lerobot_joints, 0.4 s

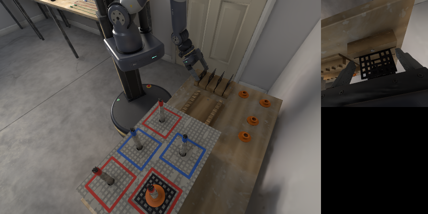R joints -49 55 120 28 -37 -3, 380 269 57, 61 26 -75, -40 92 0, 96. Torso joints 473. Base. Camera 850 -227 609, -56 27 -79, 50 86 -6
{"j1.pos": -48.7, "j2.pos": 54.9, "j3.pos": 120.3, "j4.pos": 27.9, "j5.pos": -37.1, "j6.pos": -3.3, "grip.pos": 87, "t1.pos": 473.2, "forward.pos": 0.0, "left.pos": 0.0, "turn_left.pos": 0.0}

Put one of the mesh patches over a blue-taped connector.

{"j1.pos": -48.3, "j2.pos": 55.7, "j3.pos": 119.5, "j4.pos": 27.5, "j5.pos": -37.2, "j6.pos": -3.2, "grip.pos": 87, "t1.pos": 473.3, "forward.pos": -0.2, "left.pos": 0.0, "turn_left.pos": 0.0}
